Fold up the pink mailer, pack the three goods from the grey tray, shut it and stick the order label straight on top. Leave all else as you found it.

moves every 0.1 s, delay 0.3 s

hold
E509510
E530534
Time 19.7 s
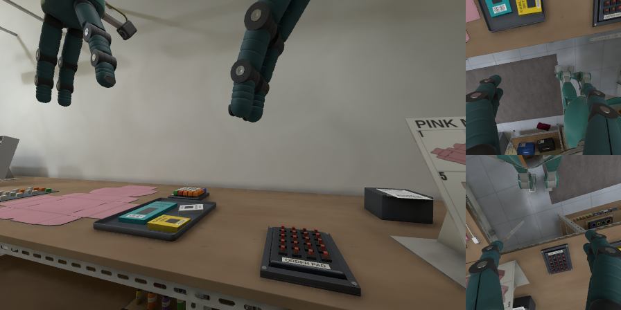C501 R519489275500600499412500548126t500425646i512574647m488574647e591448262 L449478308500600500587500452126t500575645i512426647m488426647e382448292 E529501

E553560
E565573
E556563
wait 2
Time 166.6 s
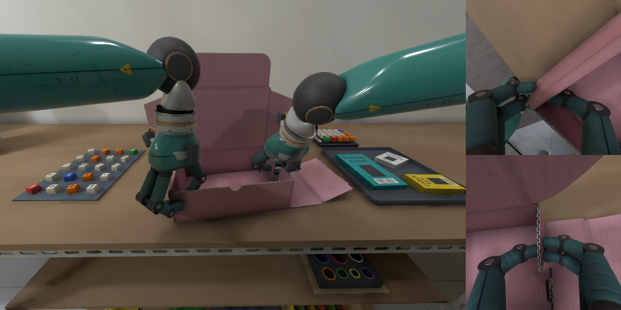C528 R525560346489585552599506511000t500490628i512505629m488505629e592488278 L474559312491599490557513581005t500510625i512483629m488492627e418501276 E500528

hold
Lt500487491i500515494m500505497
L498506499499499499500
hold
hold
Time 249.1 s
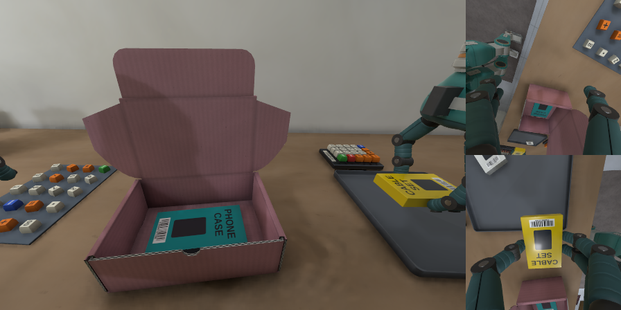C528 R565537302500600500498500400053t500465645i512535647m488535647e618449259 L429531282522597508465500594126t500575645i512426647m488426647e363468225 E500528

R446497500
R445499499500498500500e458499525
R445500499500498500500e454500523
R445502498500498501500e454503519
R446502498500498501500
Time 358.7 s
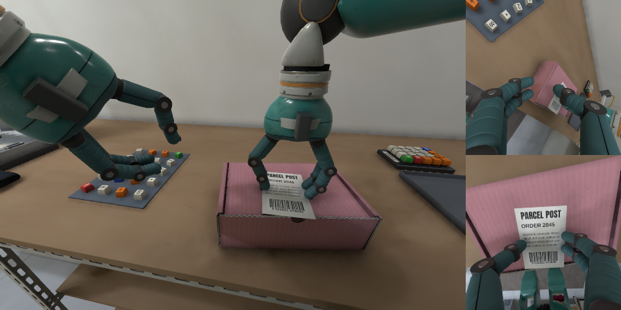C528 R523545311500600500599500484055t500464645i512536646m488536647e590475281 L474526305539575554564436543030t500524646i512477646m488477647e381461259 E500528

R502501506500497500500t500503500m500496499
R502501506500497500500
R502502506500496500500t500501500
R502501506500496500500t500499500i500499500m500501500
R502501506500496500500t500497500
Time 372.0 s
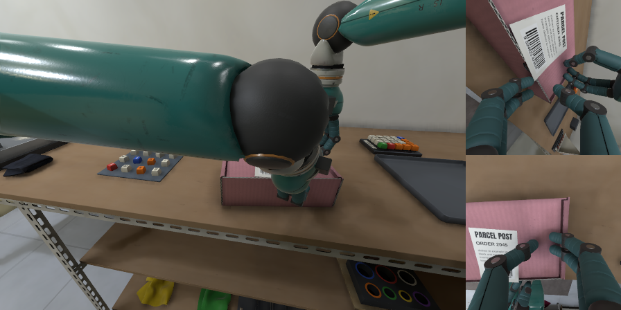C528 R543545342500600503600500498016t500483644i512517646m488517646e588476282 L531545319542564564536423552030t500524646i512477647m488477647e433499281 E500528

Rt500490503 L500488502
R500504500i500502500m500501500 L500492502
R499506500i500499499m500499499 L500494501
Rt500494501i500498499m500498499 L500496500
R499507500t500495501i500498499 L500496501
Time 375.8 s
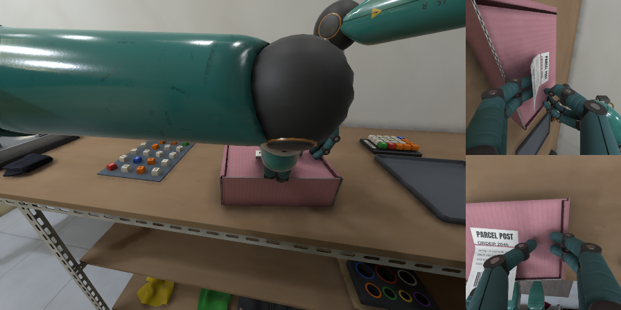C528 R543544342499600504600501498020t500481645i512518647m488518646e589476281 L522538329520557580513418556030t500524646i512477647m488477647e436500280 E500528

L500504499t500495500i500507500m500506500
L500503499t500495500i500506500m500506500
L500503499t500495500i500507500m500506500
L499504499t500495500i500507499m500506499
Rm500501501 L499504499t500495500i500507499m500506499
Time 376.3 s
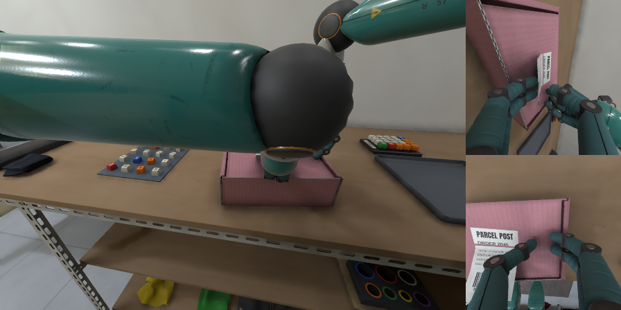C528 R543544342499600504600501498020t500481645i512518647m488518646e589476281 L522539328520557580513418556018t500518646i512484647m488483647e436501280 E500528

Rt500498501 L499503499t500495500i500506500m500506500
L500503499t500495500i500504500m500505500
Lt500495500m500504500
Lt500496498i500504498m500502499
Lt500491495i500509496m500506497
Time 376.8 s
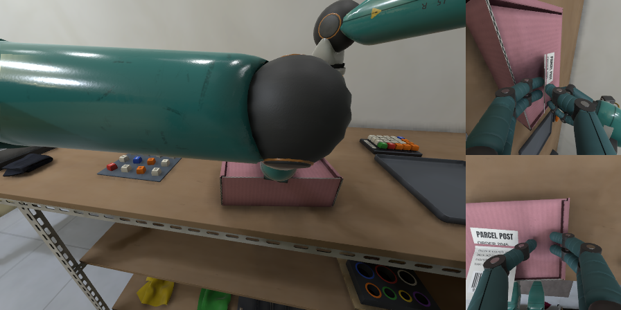C528 R543544342499600504600501498020t500481645i512518647m488518647e589476281 L521541327520557580513418556000t500510646i512494647m488493647e436502280 E500528

Lt500486492i500513494m500510495
Lt500485492i500514493m500509495
Lm500509495
Lm500509496
L500500500
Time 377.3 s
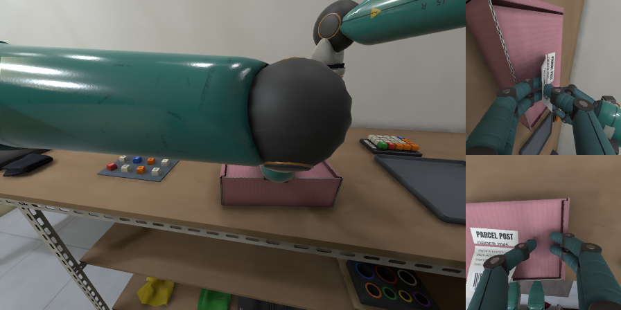C528 R543544342499600504600501498020t500481645i512518647m488518647e589476281 L521541327520557580513418556000t500508645i512494647m488496646e436502280 E500528

hold
L500498502499500501500
L501496503498500501500
L501496504497500501500
Rm500502500 L501496504496501501500
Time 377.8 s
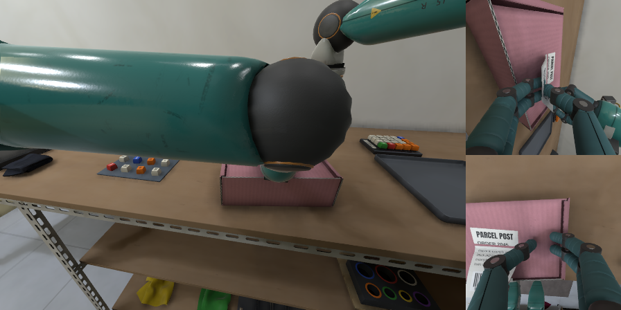C528 R543544342499600504600501499020t500481645i512518647m488518647e589476281 L521541327520557579513418556000t500508645i512495647m488497645e436502279 E500528

Rt500499501 L501496505496501501500
Rm500502501 L501496505497500501500
L501496505497500501500
L501496505497500501500
L500496505496500501500
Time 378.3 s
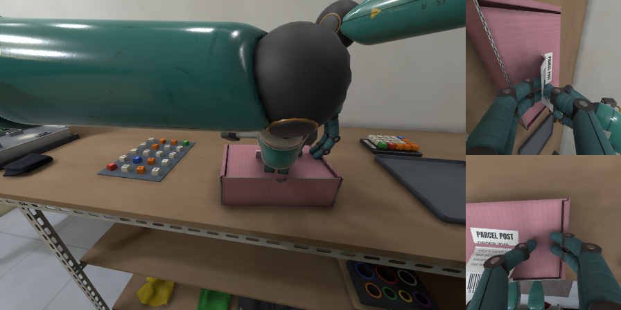C528 R543545342499600504600501499020t500481645i512518647m488518646e589476281 L522539329519562576515422560000t500508645i512495646m488497645e436499281 E500528

Rt500498501 L500496505496500501500
L500496505497500501500
L500496505497500502500i500514494m500507497
L500496505496500502500
L500495505496500501500
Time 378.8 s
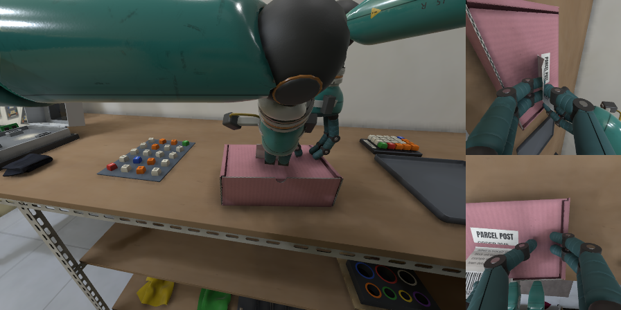C528 R543544342499600504600501499020t500481645i512518647m488518647e589476281 L522537331518567572516426565000t500508645i512495647m488497645e437496282 E500528

L500495505496500501500
L500494504497501501500i500515492
L500495503497501500500i500512494m500508496
L500497503498500501500t500490496i500506497m500507497
L501496504498500501500t500491496
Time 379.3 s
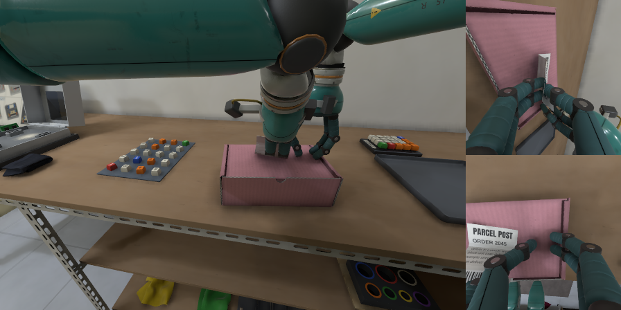C528 R543544342499600504600501499020t500481645i512518647m488518647e589476281 L522534334516573567517431570000t500507645i512497646m488496646e439493283 E500528

L501496504498500501500m500508496
Rt500498501 L501495504498500500500
L501495503498500500500
L501496503498500501500
L500496503498500501500
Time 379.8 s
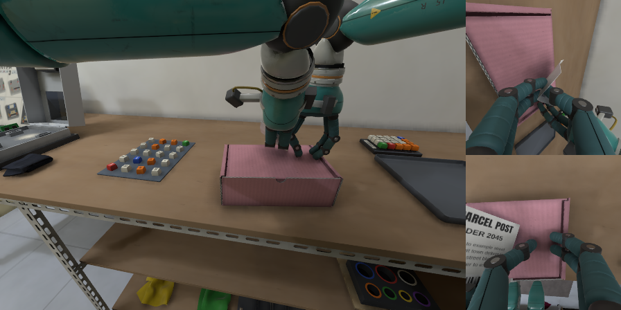C528 R543544342499600504600501498020t500481645i512518647m488518647e589476281 L522532335516575564518434573000t500506644i512498645m488495646e440490284 E500528

L501495503498500500500
L501495504498500500500
L501495504498500501500
L500495503498500501500
L500495503498500500500
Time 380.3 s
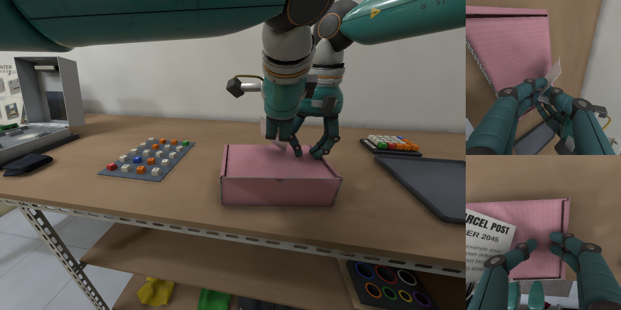C528 R543544342499600504600501498020t500481645i512518647m488518647e589476282 L522529336515578561519437575000t500506644i512498645m488495646e441488284 E500528

L500496504498500500500
L501496504498500501500
L501495503498500501500
L501495503498500501500
L500497503498500500500
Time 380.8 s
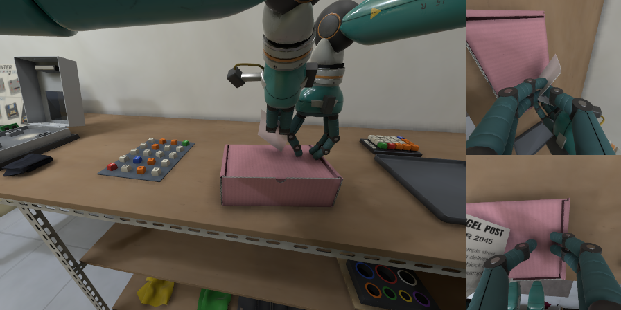C528 R543544342499600504600501498020t500481645i512518647m488518647e589476282 L522526338515580559519439577000t500506644i512498645m488495646e442485285 E500528

L500498502499500500500
hold
Rt500497501
hold
R504502502t500492501i500505500m500508500
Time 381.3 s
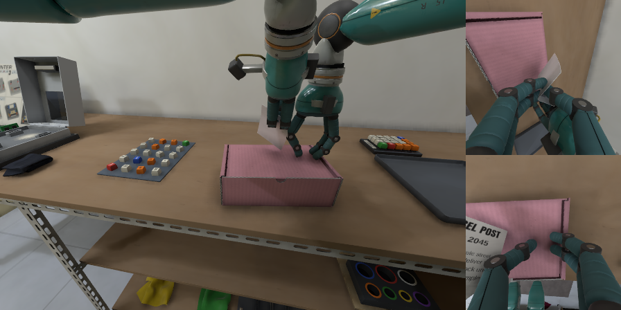C528 R543544342499600504600501498020t500481645i512518647m488518647e589476282 L522524339514582556520442579000t500506644i512498645m488495646e443483285 E500528

R509491506t500491501m500509500
R510480512499500499500t500491501m500509500
R502472518497500499500t500498500m500501500
R493472520496500499500t500502499m500498500 L500502499501498498500i500504498m500509495
R488474521495500499500t500504499m500497500 L501505498502494495500
R484480516495500499500m500498500 L502507497504491493500
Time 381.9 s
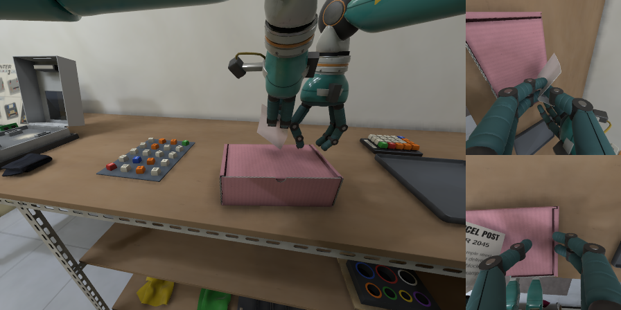C528 R546538346500600503600500499035t500472646i512523647m488526647e588473282 L522524339514581556520442579000t500506644i512498645m488495646e443483285 E500528

R482489508 L503507496505490493500
R481497502 L503506496505490493500
R481502499 L503505496505490492500
R480504498 L503506496505490492500
R480504498 L503506497505490492500
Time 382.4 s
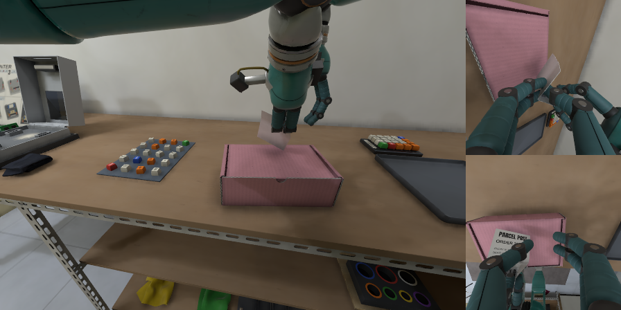C528 R538528353501600496600499499030t500476646i512523647m488523647e568468286 L524526338514576563503436576000t500506644i512497646m488496646e443487284 E500528

R480504498 L503507497505490493500
R480504497 L502507496505489493500
R484503497 L503506496505489492500
R492502498 L503505496505490492500
R498501500 L503506496505490493500
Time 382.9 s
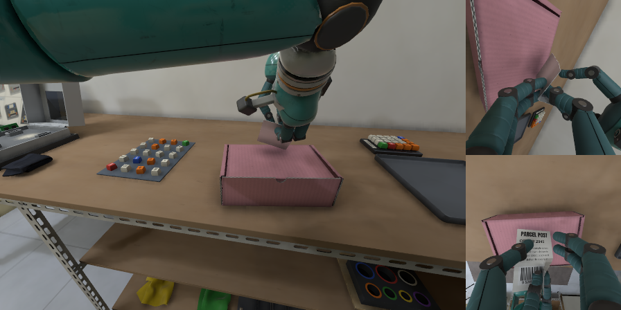C528 R527529352501600496600499499030t500476645i512523647m488523647e560469287 L525529336511567573480430568000t500506644i512497646m488496646e445494282 E500528

L503506496505490493500
R500501500 L503506497505490492500
L503506497505490492500
L502505497504492494500
L501503498502496497500
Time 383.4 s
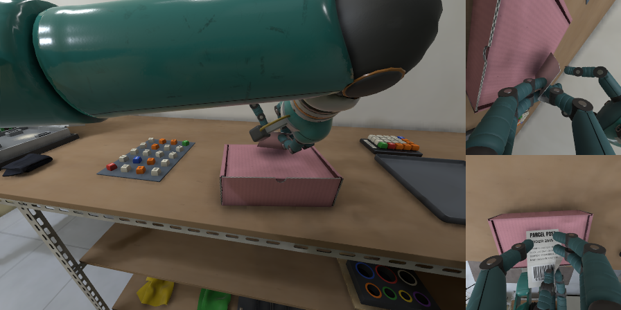C528 R524530352501600496600499499030t500476645i512523647m488523647e556469287 L526531334506558581457428555000t500506644i512497646m488496646e449500280 E500528

L500501500
hold
hold
hold
hold
hold
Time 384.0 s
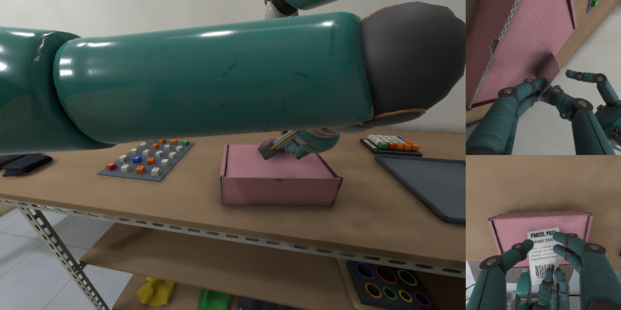C528 R524530352501600496600499499030t500476645i512523647m488523647e557469287 L527533333503554584447429547000t500506644i512497646m488496646e452504278 E500528

R499501500 L498501501501501500500
R499501499500500501500 L497502502502503500500
R499501499 L496503503503505501500
R499501499 L496503503503505501500
R498501499501500500500 L495502503503504500500
R499502499 L495502503502504500500
R500506499 L497504501502503500500
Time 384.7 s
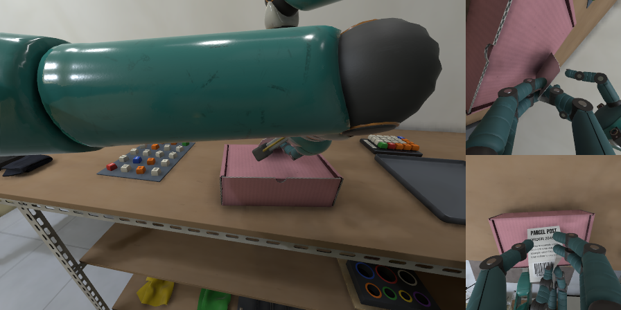C528 R524530351500600496600500499030t500476645i512523647m488523647e557470287 L526533334506551586450427547000t500506644i512497646m488496646e449504278 E500528

R500511498 L498506500502502500500
R499513498 L499508499
R500512498500500501500 L500508498501501500500
R500512497 L501508497
R500511498 L500507497501500500500
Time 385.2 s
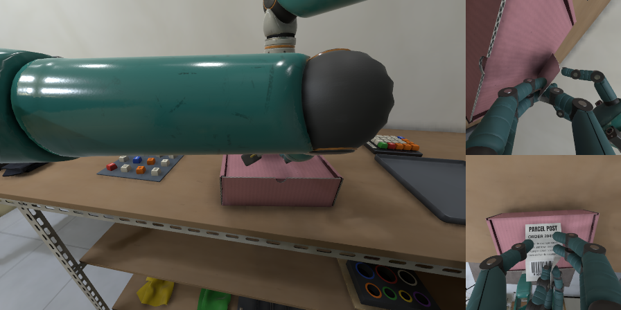C528 R523533350500600497600500499030t500476645i512523647m488523647e559471287 L524535335511548587453425547000t500506644i512497646m488496646e444505278 E500528

R500507499 L500504498t500493497m500510495
hold
hold
hold
L500501500
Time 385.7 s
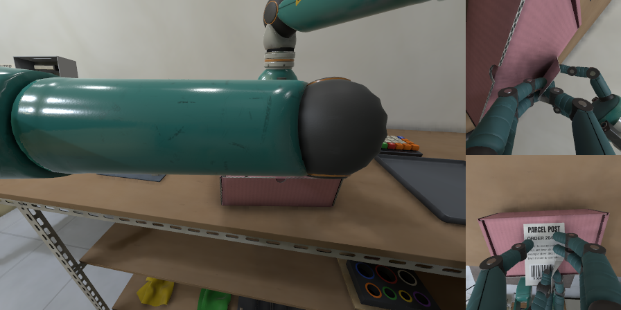C528 R523538350499600497600501499030t500476645i512523647m488523647e560474287 L524539334512547588453425546000t500506644i512497646m488496646e444507277 E500528

hold
hold
hold
R500501500 L500500499
R500502500 L500500499500499500500
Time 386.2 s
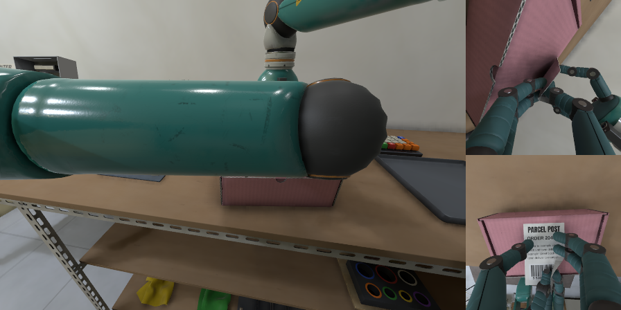C528 R523538350499600497600501499030t500476645i512523647m488523647e561474287 L524539334512547588453425546000t500506644i512497646m488496646e444508277 E500528

R501503500 L499501499
R501503500 L499501499500499500500
R501506500 L499500499500499500500
R500508500
R500510499
R500509499
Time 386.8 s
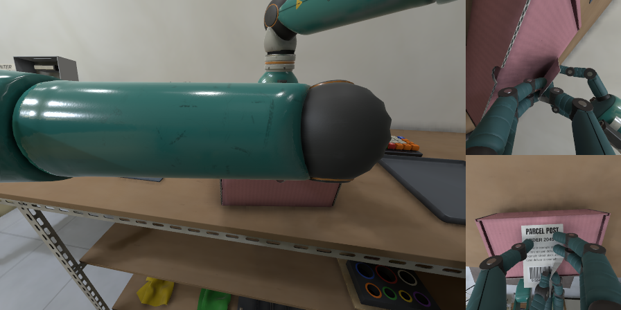C528 R523539350499600497600501499030t500476645i512523647m488523647e561475287 L524539333510547588453425546000t500506644i512497646m488496646e444508276 E500528

R500506500
hold
R500500500
hold
hold
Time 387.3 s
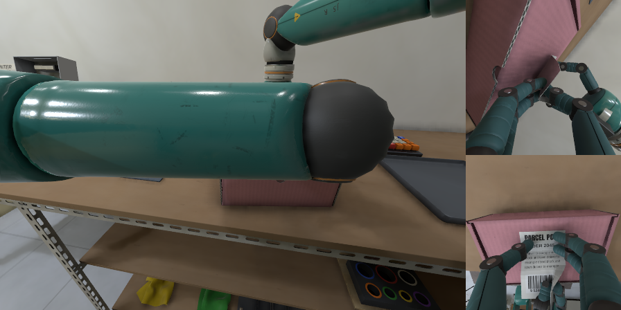C528 R523544349499600497600501498030t500476645i512523647m488523647e560477286 L524539333510547588452425546000t500506644i512497646m488496646e444508276 E500528

R500502500
R500505500
R500507500
Lt500492496i500505498m500511494
R501507500 Lt500490496i500506498m500512494
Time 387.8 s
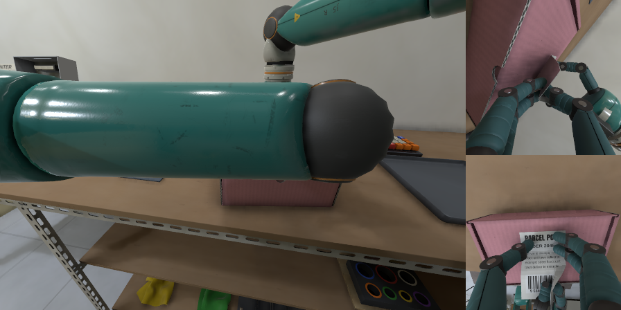C528 R523544349499600497600501498030t500476645i512523647m488523647e560477286 L524539333510547588452425546000t500506644i512497646m488496646e444508276 E500528

Lt500489495i500508497m500513493
Rt500499501 L501499500t500488494m500514492
Li500509496
R500506500
Ri500499501
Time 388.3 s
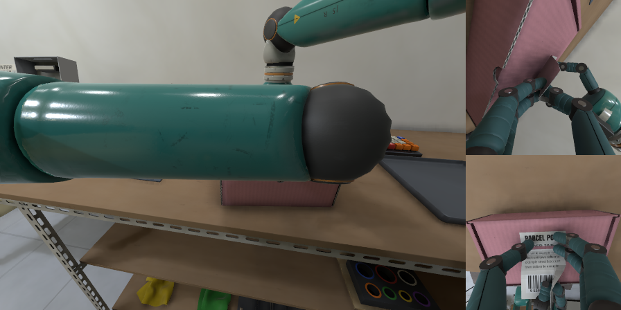C528 R523544350499600497600501498030t500476645i512523646m488523647e560477287 L524539333510547588452425546000t500506645i512497646m488496646e444508277 E500528

hold
R501506500
Rt500498501i500499501
hold
Lt500491496i500507497m500509496
Ri500499501 Lt500497499i500502499m500503499
Lt500501500i500499500m500499500
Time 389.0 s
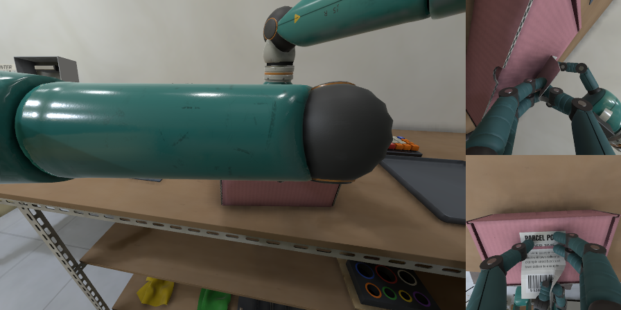C528 R524544350499600497600501499030t500476645i512523646m488523647e560477287 L524539333510547588452425546000t500505644i512498646m488497645e445508277 E500528

Lt500502500i500498500m500498500
R500506500 Lt500503500i500497500m500496500
Ri500500501 Lt500504500i500496500m500496500
Lt500513500i500485499m500485500
Lt500513500i500480499m500480500
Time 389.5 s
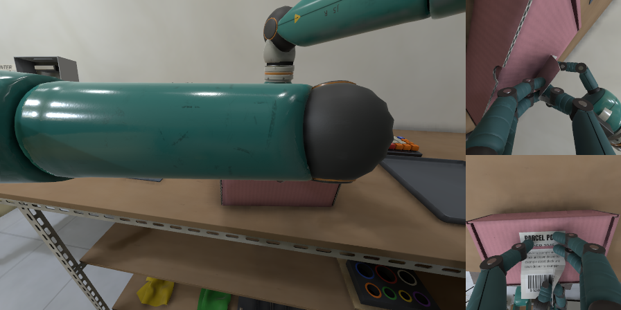C528 R524544350499600497600501498030t500476646i512522647m488523647e560477287 L524539333510547588452425546000t500507645i512495647m488495645e445508277 E500528

Lt500511500m500480500
Li500493500m500485500
Li500500501m500490501
Li500503501
Ri500501501
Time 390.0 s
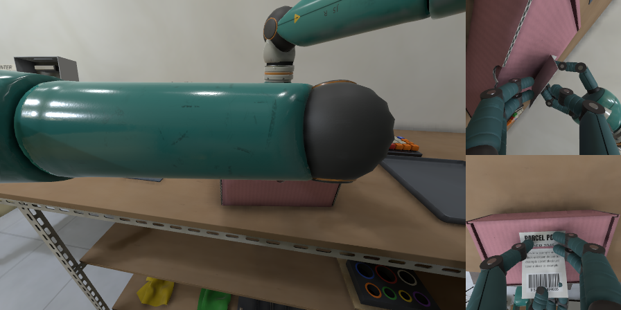C528 R524544350500600498600500498030t500476646i512523647m488523647e560477287 L524539333510547588452425545028t500521645i512476646m488477645e445508277 E500528

Lm500496502
Rt500498500 L502499500m500497502
Lm500499502
L501499501m500500501
L501499501m500500501
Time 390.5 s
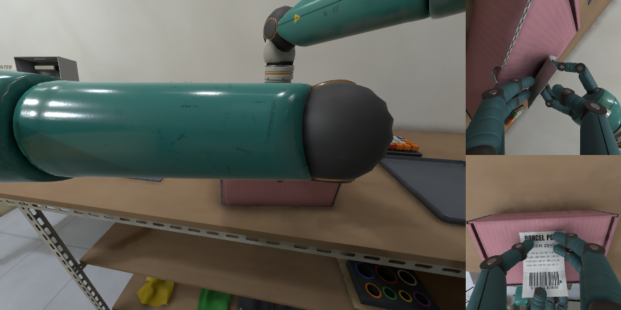C528 R524544350500600498600500498030t500476646i512523647m488523647e560477287 L524539333510547588452425545031t500523645i512478647m488472646e444508277 E500528

Lm500501500
Lm500501500
Ri500502501 Lm500502500
Rt500499501
Lm500502500
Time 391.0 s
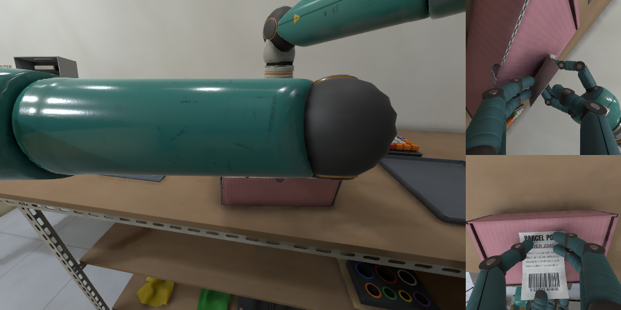C528 R524544350500600498600500498030t500475645i512522647m488523647e560477287 L524538333510547588452425546030t500523645i512478647m488474647e444508277 E500528

hold
Ri500502501 Lm500502499
Rt500499500 Lm500502499
Lm500502499
hold
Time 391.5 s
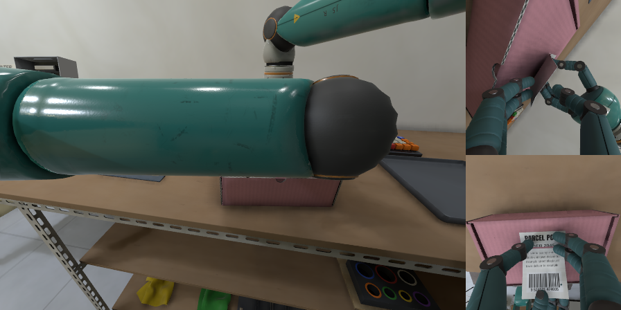C528 R523544350500600498600500498030t500476646i512523647m488523647e560477287 L524538333510547588452425546029t500523645i512478647m488476647e444508277 E500528

Ri500502501
L500500499
L500499497
L500499495
R500500501500500500500t500499501i500502501 L500500501
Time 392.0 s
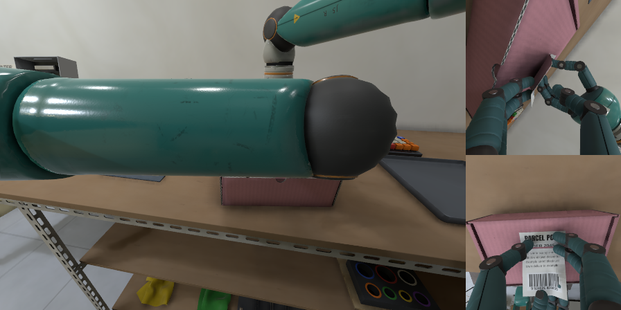C528 R524544350500600498600500498030t500476645i512523646m488523647e560477287 L524538333510547588452425546028t500523645i512478647m488477646e444508277 E500528

hold
hold
Lm500501500
Rt500501500i500499500
hold
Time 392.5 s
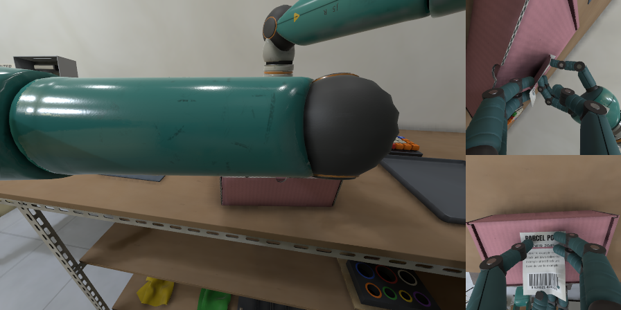C528 R523544350500600498600500498031t500475646i512524647m488523647e560477286 L524538333510547588452425546028t500523645i512478647m488478646e444508277 E500528

hold
R500498499 Lm500499500
R500494498501500500500
R500493497
R500498496
